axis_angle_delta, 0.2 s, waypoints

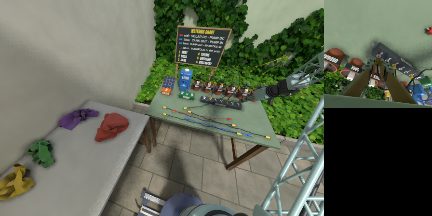R 993 -247 99, 47 27 -84, -51 86 0, 14. Base. Camera 56 235 782, 65 22 -73, 31 -95 0

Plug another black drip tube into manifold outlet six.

position: 0.0 0.1 -1.0; gripper: 0.0
base: 0.0 0.0 0.0
